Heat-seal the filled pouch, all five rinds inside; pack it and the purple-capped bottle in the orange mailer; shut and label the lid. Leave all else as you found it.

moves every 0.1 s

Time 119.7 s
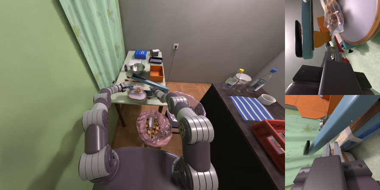C548 R521666424463534586544588484014e546600323 L468666434566534567448585508014e442610337 E505548

hold
L501500496494496499497
L501502494487491498500
L501503492484489498500
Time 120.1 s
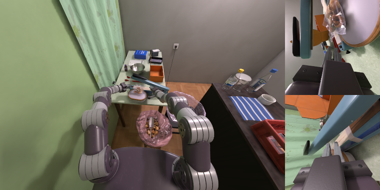C548 R521666424463534586544588484014e547600323 L469667433562540568450586494011e443606337 E505548

L501504492485489498497
L501503492485489498500
L501504492484489498500
L501503492484488498500
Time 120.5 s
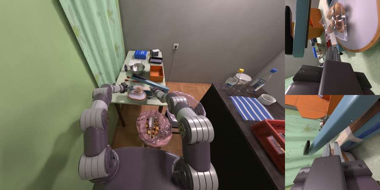C548 R521666424463534586544588484014e546600323 L469669430552553566456584467006e446598336 E505548

L502503492485489498497
L502503492485489498500
L502504492486490498500
L505506493489492498500
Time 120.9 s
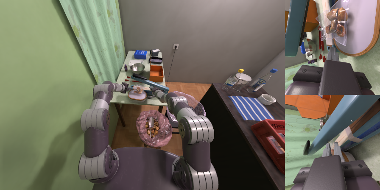C548 R521666424463534586544588484014e546600323 L469671428545565562466576445000e449592336 E505548

L507509494493495499500
L509510495
L511509496
L512505497
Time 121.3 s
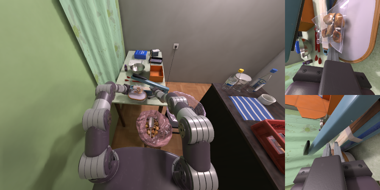C548 R521666424463534586544588484014e546600323 L473675426543567560468574441000e452592337 E505548

L512501498
L512499498
L512499497
L512499497
